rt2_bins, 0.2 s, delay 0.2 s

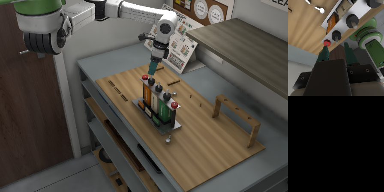R 770 23 228, -20 16 -97, -62 -79 0, 45. Base. Camera 154 -934 950, 41 68 -61, 86 -51 0

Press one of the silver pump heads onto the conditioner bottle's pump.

0 138 132 130 128 128 77 133 128 128 128
